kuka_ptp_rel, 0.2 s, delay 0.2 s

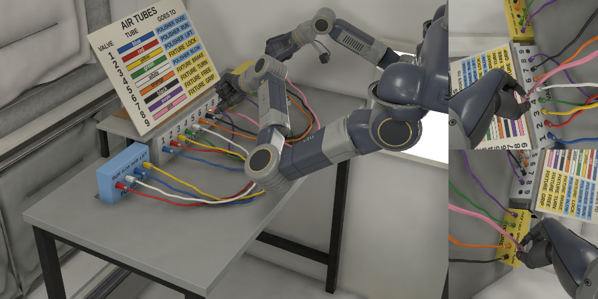R joints 54 57 -55 87 48 -67 -58, 628 -340 138, 51 -45 -73, 58 81 -9, 0, tips 15 37 124, 16 59 125, 7 45 62, -10 43 56, -22 41 51. L joints 12 61 -63 86 19 -71 -19, 627 10 137, 60 38 -70, -49 87 5, 1, tips 15 -36 124, 16 -58 126, 7 -45 63, -10 -43 56, -22 -42 51. Torso joints 596. Base. Camera -170 1330 933, 44 -74 -52, -87 -50 -1

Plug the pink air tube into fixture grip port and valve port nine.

R: PTP_REL {A1 -0.69, A2 -0.27, A3 1.47, A4 -6.25, A5 10.46, A6 1.28, A7 -15.12}
R: GRIP(0.0)
L: PTP_REL {A1 -3.78, A2 1.81, A3 -1.51, A4 -7.43, A5 5.14, A6 8.94, A7 -5.50}
L: GRIP(0.0)
SET_torso({t1 1.0})
